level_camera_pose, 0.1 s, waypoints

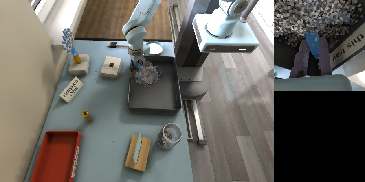R 7 592 505, 7 99 -8, -74 0 -68, 18. Base. Camera 614, 1 86 51, 100 -1 0
R502648376507599492426500432018 B500500500

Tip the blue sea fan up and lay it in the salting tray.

R504647374507599492426500433017
